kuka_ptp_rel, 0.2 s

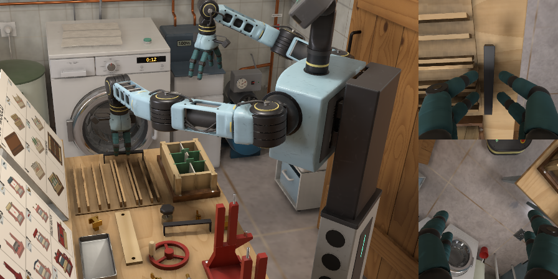R joints 84 35 -60 80 -100 115 132, 538 -206 229, 0 0 -100, 0 100 0, 112, tips 19 -66 131, 19 66 131, -19 66 131, -19 -66 131. L joints 85 14 -94 43 -89 82 -16, 622 155 46, 0 -1 -100, 71 -70 0, 28, tips 19 23 131, 19 -22 131, -19 -22 131, -19 22 131. Torso joints 703. Base. Camera -449 1347 955, 46 -75 -48, -84 -54 4

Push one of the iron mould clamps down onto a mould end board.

R: PTP_REL {A1 0.00, A2 0.01, A3 0.01, A4 0.05, A5 0.01, A6 0.01, A7 0.03}
L: PTP_REL {A1 -0.62, A2 -0.27, A3 -0.13, A4 -0.57, A5 -0.13, A6 -0.62, A7 -0.27}
L: GRIP(20.6)
L: SET_thumb({thumb_x 0.0, thumb_y -3.7, thumb_z 0.0})
L: SET_index({index_x 0.0, index_y 4.2, index_z 0.0})
L: SET_middle({middle_x 0.0, middle_y 4.2, middle_z 0.0})
L: SET_ring({ring_x 0.0, ring_y -4.1, ring_z 0.0})
